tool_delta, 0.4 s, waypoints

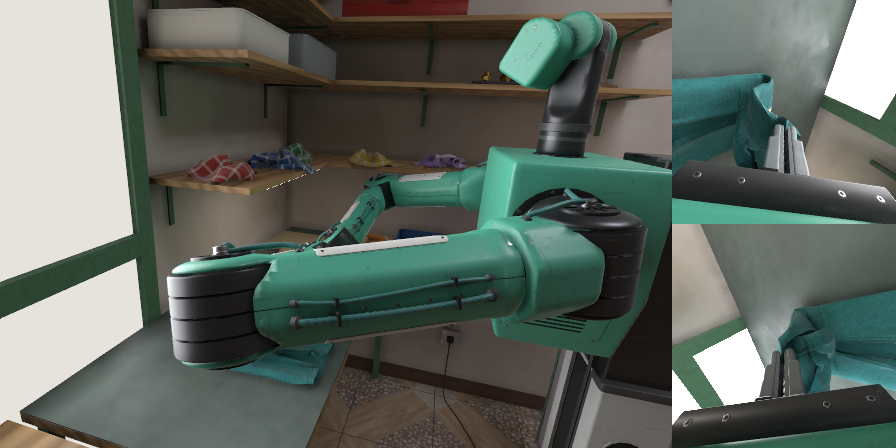R -115 440 861, -69 70 17, 63 71 -31, 3. L -148 429 746, -63 70 33, -68 -70 20, 3. Base. Camera 1387, 1 28 96, 100 -5 0

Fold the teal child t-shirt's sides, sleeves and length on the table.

R503512496525490488497 L498481489474500504503 B500500500
